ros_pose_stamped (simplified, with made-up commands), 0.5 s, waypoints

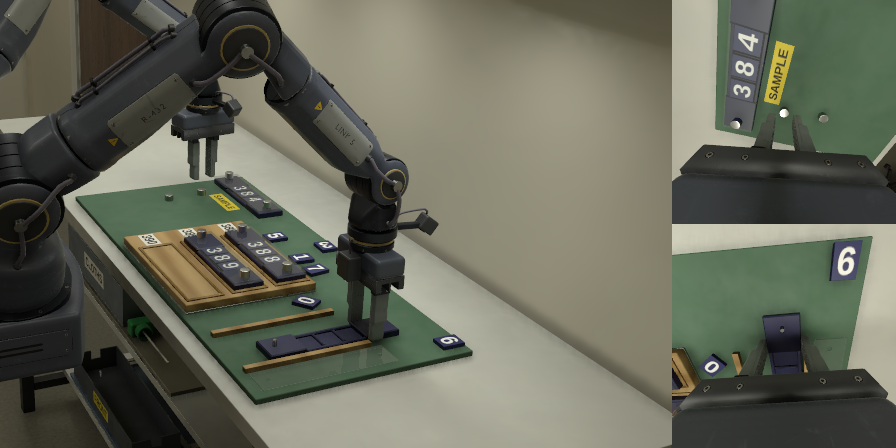R 531 -282 28, 0 0 -100, 2 -100 0, 48. L 533 342 56, 0 0 -100, -98 -18 0, 24. Base. Camera -213 -1474 726, 46 81 -36, 88 -48 6
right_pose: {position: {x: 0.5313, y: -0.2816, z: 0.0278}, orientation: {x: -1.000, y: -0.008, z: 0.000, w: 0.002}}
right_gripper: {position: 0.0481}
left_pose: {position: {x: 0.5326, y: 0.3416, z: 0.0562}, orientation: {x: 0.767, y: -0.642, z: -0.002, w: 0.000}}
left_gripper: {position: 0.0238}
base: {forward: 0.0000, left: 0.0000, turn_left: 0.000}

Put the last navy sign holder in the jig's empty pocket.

right_pose: {position: {x: 0.5012, y: -0.2457, z: 0.0721}, orientation: {x: -0.990, y: 0.144, z: 0.001, w: 0.001}}
right_gripper: {position: 0.0385}
left_pose: {position: {x: 0.5324, y: 0.3417, z: 0.0563}, orientation: {x: 0.767, y: -0.642, z: -0.002, w: 0.000}}
